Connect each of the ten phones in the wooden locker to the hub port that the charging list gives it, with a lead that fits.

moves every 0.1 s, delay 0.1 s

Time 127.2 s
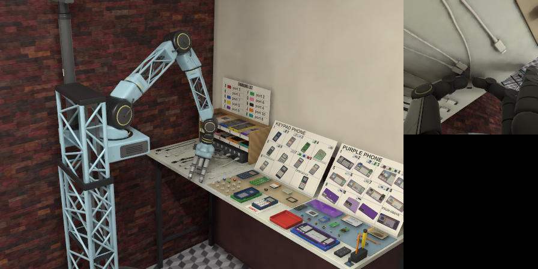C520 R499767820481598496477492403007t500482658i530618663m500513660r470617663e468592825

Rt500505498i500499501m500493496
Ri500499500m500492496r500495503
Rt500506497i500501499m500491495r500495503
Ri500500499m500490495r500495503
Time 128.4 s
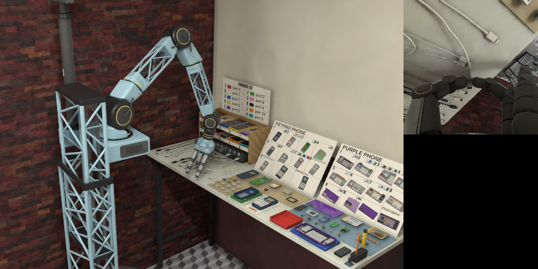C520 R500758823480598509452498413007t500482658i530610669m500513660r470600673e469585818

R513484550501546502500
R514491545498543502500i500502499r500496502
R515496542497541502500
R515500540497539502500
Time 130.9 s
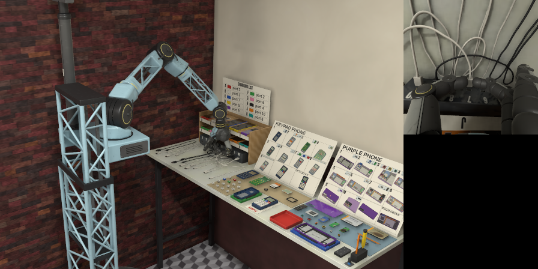C520 R531761877506599514428494569007t500482658i530607671m500513660r470595676e445613851

R503500502
R503500502
R502500502
R502500502
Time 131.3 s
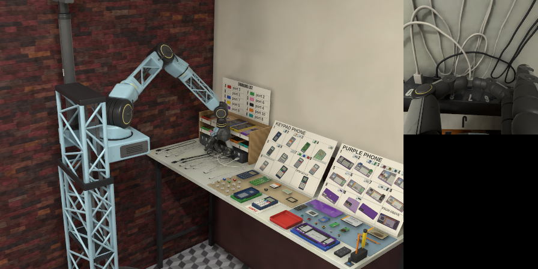C520 R533761878506599514428494569007t500482658i530607671m500513660r470595676e445614851

hold
hold
hold
R500499499e503497498
R498499499
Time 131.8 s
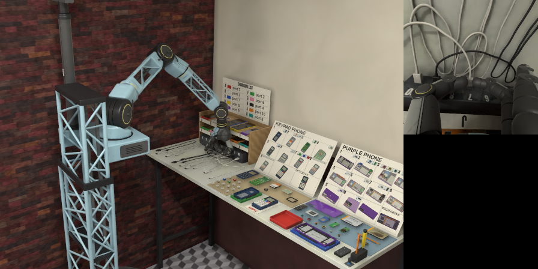C520 R533761878506599514428495569007t500482658i530607671m500513660r470595676e445614851

hold
R499500500
R501500501
hold
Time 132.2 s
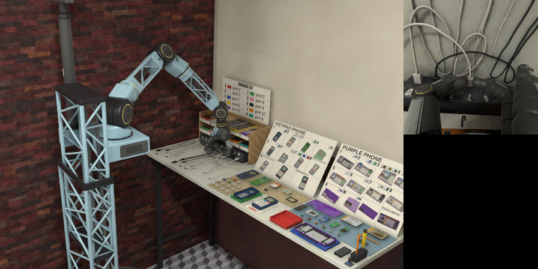C520 R532761878506599514428495569007t500482658i530607671m500513660r470595676e445613851

R502499500
R502499500
R503500500
hold
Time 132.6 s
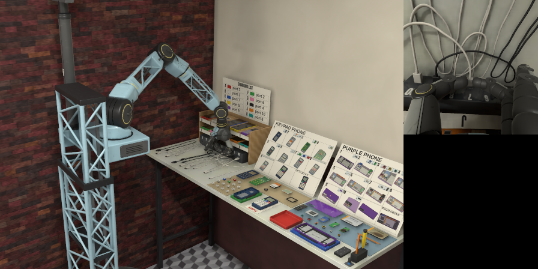C520 R533761878506599514428494569007t500482658i530607671m500513660r470595676e446614851

R502500501
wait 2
R502499501t500515491m500478486
Rt500516490m500477485
R502499502m500476485
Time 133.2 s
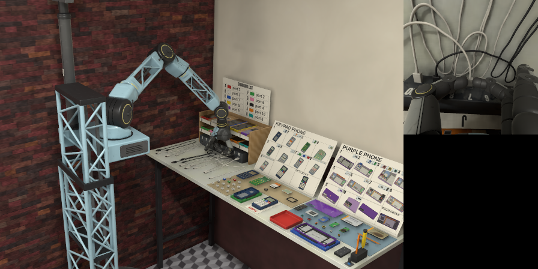C520 R533761878506599514428494569007t500483658i530607671m500513661r470595676e446614851

R503499503m500475484
R504499503
R504499503
R504499504
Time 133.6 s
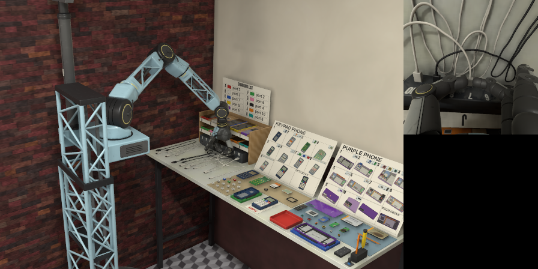C520 R533761878506599514428494569007t500483658i530607671m500513661r470595676e446614851

R505499505
R505500505
hold
hold
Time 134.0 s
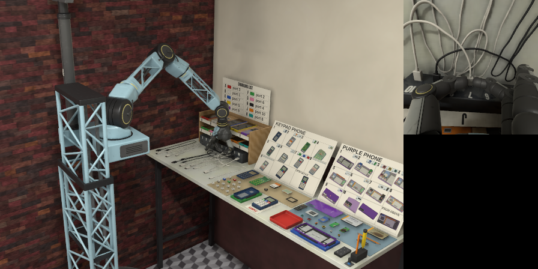C520 R534761879506599514428495569007t500483658i530607671m500513661r470595676e446615851

hold
hold
hold
hold
R501500502500502500500t500515490m500477485
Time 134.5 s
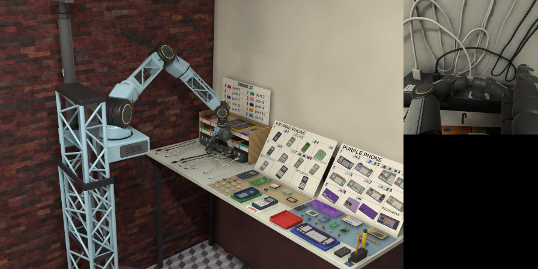C520 R534761879506599514427495568007t500483658i530607671m500513661r470595676e446615851

R499500502500501500500t500511493i500501500m500483490
Rt500504498m500494497
Rt500499500m500500501
Ri500500501m500501500
Rt500499500i500499501
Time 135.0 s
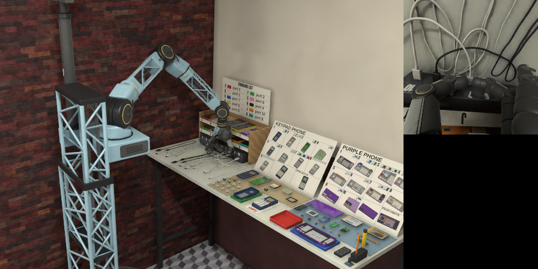C520 R534761879506599514427495568007t500482659i530607671m500513661r470594676e446614851

Rt500498500i500499501m500502500
Rt500496500m500504500
Rt500497500
Rt500499500
